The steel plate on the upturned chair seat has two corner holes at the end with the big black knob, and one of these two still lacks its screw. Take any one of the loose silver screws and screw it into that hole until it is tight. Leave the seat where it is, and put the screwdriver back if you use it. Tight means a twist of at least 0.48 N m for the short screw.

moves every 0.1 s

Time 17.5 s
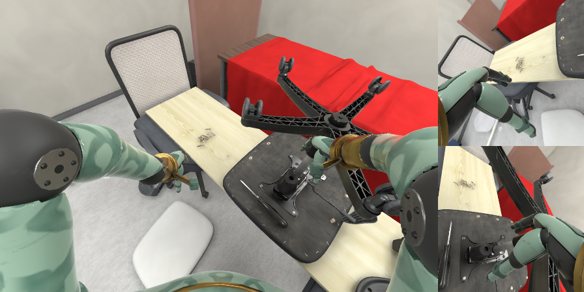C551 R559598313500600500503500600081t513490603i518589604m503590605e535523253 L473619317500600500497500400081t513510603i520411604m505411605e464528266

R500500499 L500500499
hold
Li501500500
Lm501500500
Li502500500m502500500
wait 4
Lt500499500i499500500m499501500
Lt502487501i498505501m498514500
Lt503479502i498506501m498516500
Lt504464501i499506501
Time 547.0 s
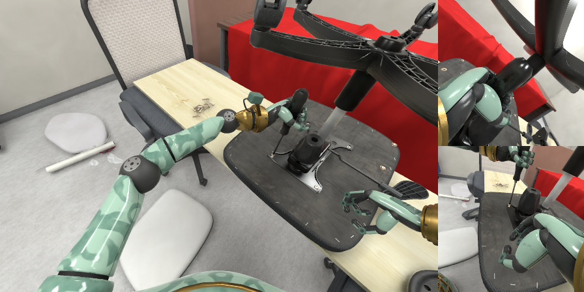C551 R570601281449586492485501599005t515527590i515552592m505536562e599595217 L556572328590501457457490410000t492474596i516475571m505477573e462574291

L503498507500463498500i500500501m500498498e509446491
L500498511500460499500m500497498e530449482
L497500515500458501500i500499501
L495500515501458501500m500498500
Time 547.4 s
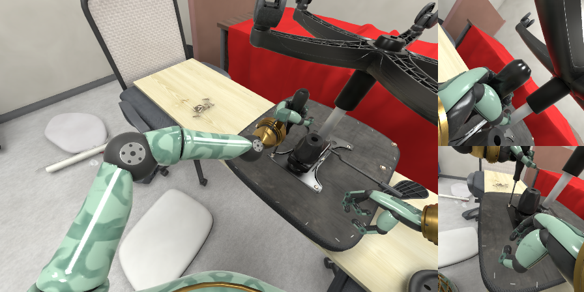C551 R570601281449586492485501599005t515527590i515552592m505536562e599595217 L557571334599499512512490401000t492473596i516475571m505474571e471554285

L495500510501465500500e538506486
L496501505500474500500e526519494
L497502502499485500500e517516497
L498500500499494500500
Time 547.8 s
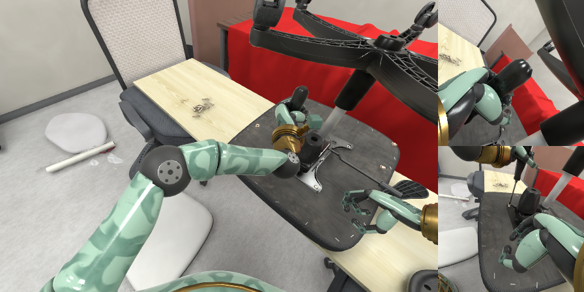C551 R570601281449586492485501599005t515527590i515552592m505536562e599595217 L554571340582500557556490418000t492473596i516474572m505473571e482557281

hold
hold
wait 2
L499500499
L500501500
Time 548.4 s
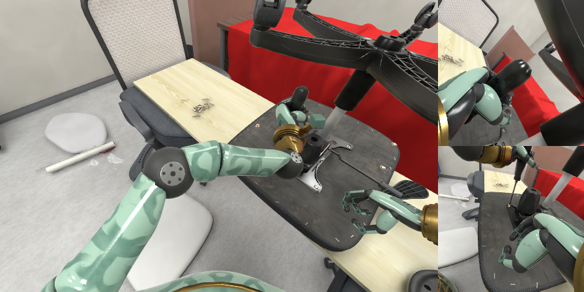C551 R570601281449586492485501599005t515527590i515552592m505536562e599595217 L555571341582500558557490419000t492473596i516474572m505473571e482557281

hold
hold
L498499498
hold
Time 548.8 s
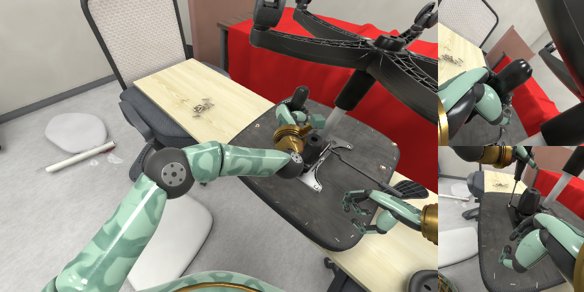C551 R570601281449586492485501599005t515527590i515552592m505536562e599595217 L555572341582500558557490419000t492473596i516474572m505473571e483557281

Li500499494m500500492
Lm500501491
Li500499494m500500491
Li500498494m500498493
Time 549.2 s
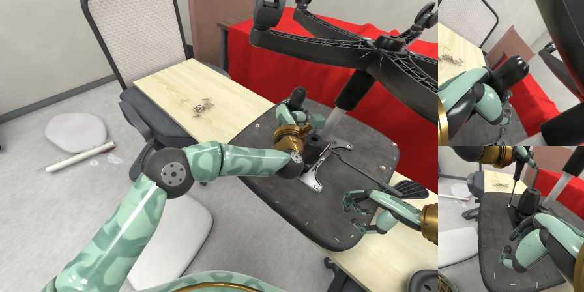C551 R570601281449586492485501599005t515527590i515552592m505536562e599595217 L555571341582500558557490419000t492473596i516473565m505473563e483557281

Li500498495m500498493
Li500498495m500498493
Li501498495m499498493
Li501498494
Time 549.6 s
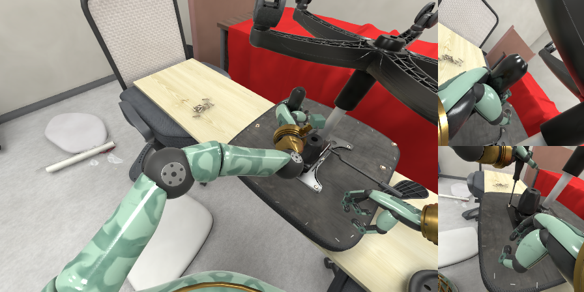C551 R570601281449586492485501599005t515527590i515552592m505536562e599595217 L555571341582500558557490419000t492473596i516471561m504472559e483557281

Li501498494
Li501498494m500497494
hold
hold
L500500497501507500500
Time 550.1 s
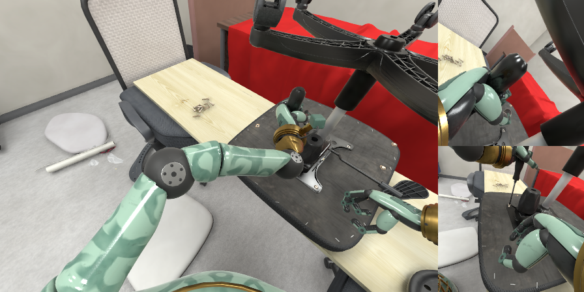C551 R570601281449586492485501599005t515527590i515552592m505536562e599595217 L555571341582500558557490419000t492473596i517471561m504472559e483557281

L501500495500515500500
L501501493500523499500
L502501490500530499500
L501501488500533500500
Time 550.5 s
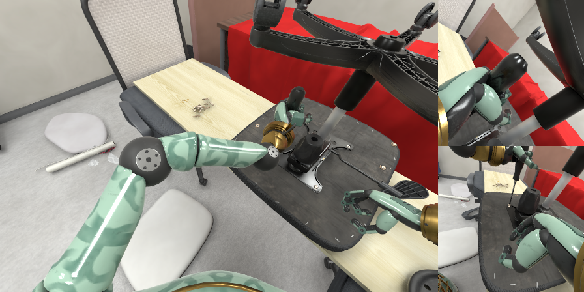C551 R570601281449586492485501599005t515527590i515552592m505536562e599595217 L556571338594500534534491406000t492473596i517471561m504472559e472556286

L501501488500533499500
L500501488499533499500
L498501488500533500500
L495501489500533500500
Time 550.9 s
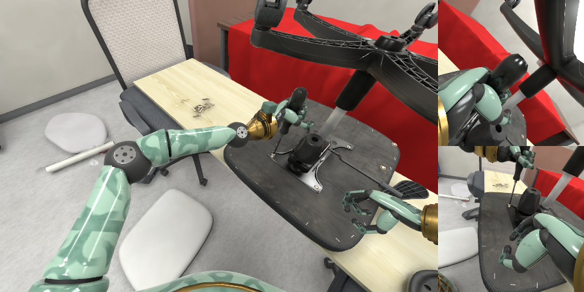C551 R570601281449586492485501599005t515527590i515552592m505536562e599595217 L558571330598501478478490403000t492473596i517471561m504472559e462567291

L493501492500531500500
L493501493500526499500
L494501492499519498500
L496501494499510498500
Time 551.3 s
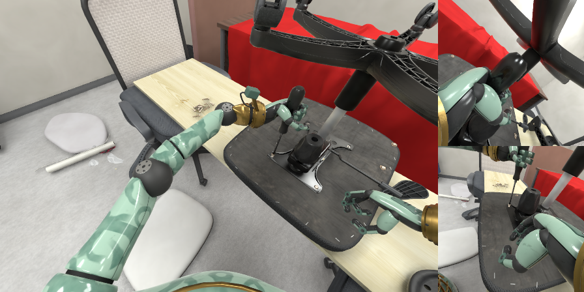C551 R571601281449586492485501599005t515527590i515552592m505536562e599595217 L555572327584502445446490417000t492473596i517471560m505472559e470577290

hold
L499501498
hold
hold
Li500502505m500501506
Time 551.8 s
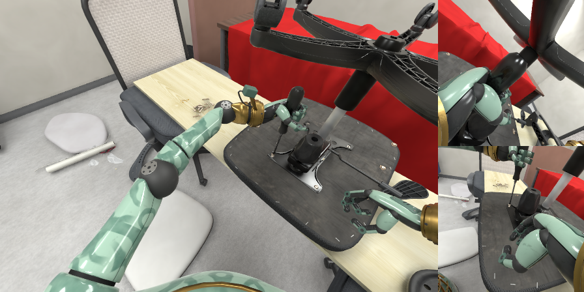C551 R570601281449586492485501599005t515527590i515552592m505536562e599595217 L554572326581501441441490420000t492473596i517471560m505472559e472576290

Li500502506m500499510
Li500501506m500497512
Li500500507m500496513
Li500501506m500501506
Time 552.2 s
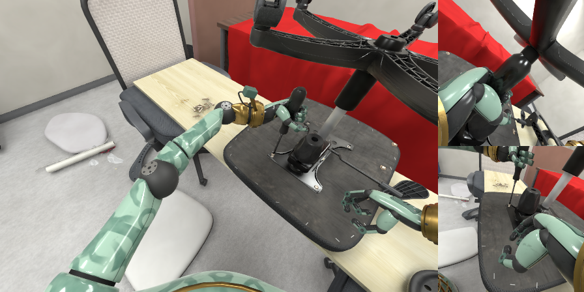C551 R570601281449586492485501599005t515527590i515552592m505536562e599595217 L554572326581500441441490420000t492473596i517473568m505470571e472577289

Lm500503501
Li499501502m500503497
Lm500501497
Li499500500
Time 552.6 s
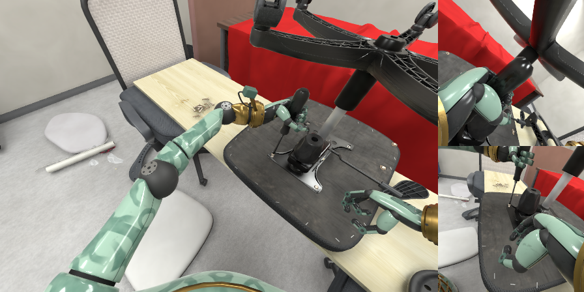C551 R570601281449586492485501599005t515527590i515552592m505536562e599595217 L554572326581500441441490420000t492473596i516474572m505473571e472577289

hold
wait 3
L498500496
hold
hold
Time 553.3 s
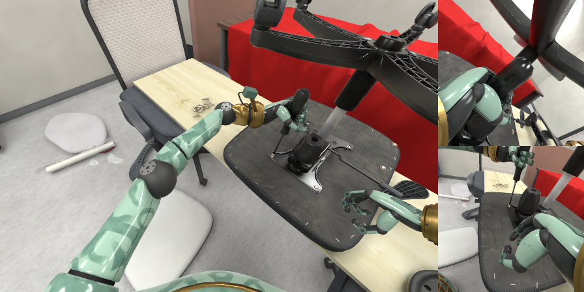C551 R570601281449586492485501599005t515527590i515552592m505536562e599595217 L554572326581500441441490420000t492473596i516474572m505473571e471577289

hold
L500499500500492500500
L501498503500482500500
L502498505501473500500
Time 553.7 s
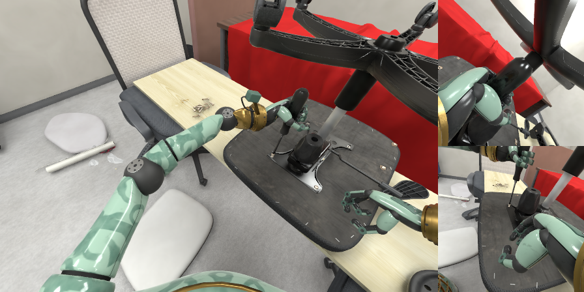C551 R570601281449586492485501599005t515527590i515552592m505536562e599595217 L555572327588500452452490413000t492473596i516474572m505473571e464577291

L504498506500467500500
L503497508500463499500e510443491
L500498512500460499500m500499500e531447481
L497501515500457500500e544464476
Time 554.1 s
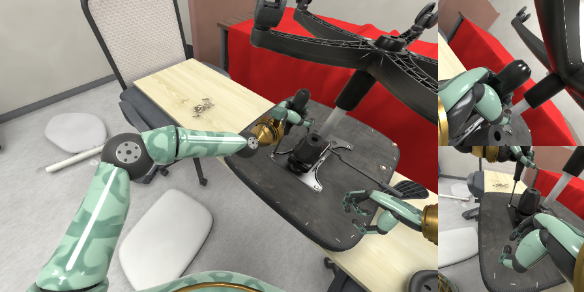C551 R570601281449586492485501599005t515527590i515552592m505536562e599595217 L557571333600499504504489401000t492473596i516474572m505473571e466557288

L495500514501458500500e545489480
L495501510500465501500e536509488
L496502506499474501500e527518493
L497501502499485500500e517515496
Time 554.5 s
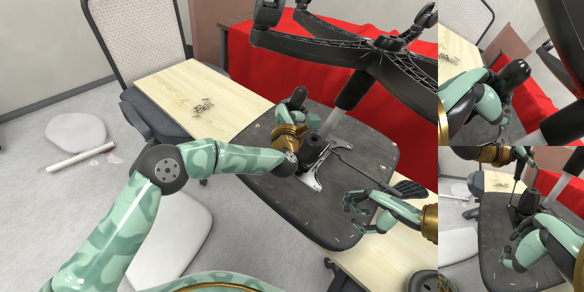C551 R570601281449586492485501599005t515527590i515552592m505536562e599595217 L555571340583500555555490417000t492473596i516474572m505472571e481556282

hold
L499500499500499500500
hold
hold
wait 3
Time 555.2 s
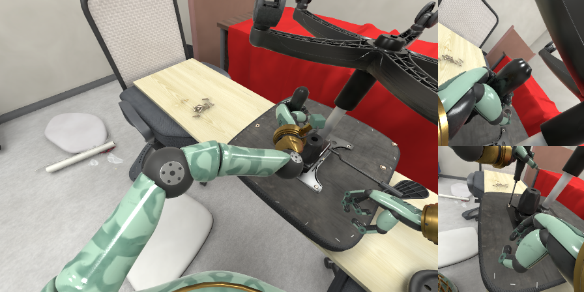C551 R570601281449586492485501599005t515527590i515552592m505536562e599595217 L555571340582500558557490419000t492473596i516474572m505472571e482558282

L499499500
hold
hold
hold
Li500499494m500501491
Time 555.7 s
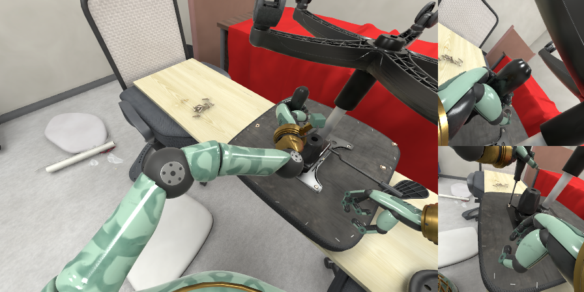C551 R570601281449586492485501599005t515527590i515552592m505536562e599595217 L555571341582500557557490419000t492473596i516474572m505472571e482558281

Lm500501490
Li500499494m500501491
Li500499494m500499492
Li500498494m500498492
